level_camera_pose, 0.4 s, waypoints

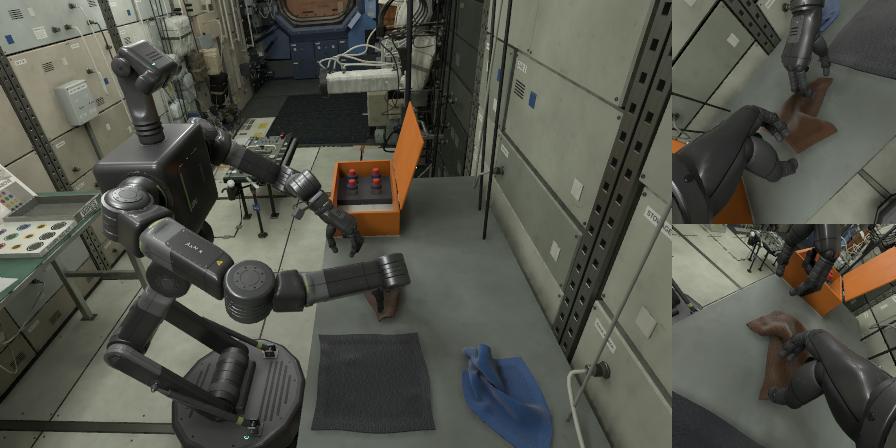R 56 753 772, -1 100 6, -6 -6 100, 50, tips 15 14 124, 24 79 125, 6 79 125, -10 40 66, -21 39 60. L -29 697 922, 0 100 1, -94 0 33, 36, tips 15 -21 124, 24 -72 126, 6 -72 125, -10 -40 66, -22 -39 59. Base. Camera 797, -4 55 84, 100 7 0
R514688443499600506494494600050t500500500i500500500m500500500r500500500l500500500 L493674480500600501406500533036t500500500i500500500m500500500r500500500l500500500 B500500500

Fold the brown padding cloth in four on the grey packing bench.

R514695443500600506493494600050 L493674480500600501406500533035i500499500m500499500l500500499
